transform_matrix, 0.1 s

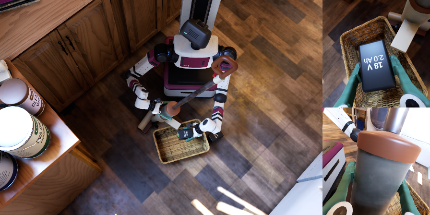R 403 -140 323, 14 95 -29, 99 -16 -4, 97. L 529 -30 208, 11 -58 -81, -99 -15 -2, 66. Camera 1020 -202 2190, -32 0 -95, -2 100 1
right matrix: 0.084 0.987 0.139 0.403 0.281 -0.157 0.947 -0.140 0.956 -0.040 -0.290 0.323; gripper: 0.097
left matrix: 0.110 -0.988 0.109 0.529 -0.802 -0.153 -0.578 -0.030 0.588 -0.023 -0.809 0.208; gripper: 0.066

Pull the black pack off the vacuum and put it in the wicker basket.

right matrix: 0.092 0.986 0.140 0.403 0.279 -0.160 0.947 -0.142 0.956 -0.048 -0.290 0.316; gripper: 0.088
left matrix: 0.237 -0.955 0.178 0.540 -0.790 -0.296 -0.536 -0.028 0.565 -0.013 -0.825 0.192; gripper: 0.056
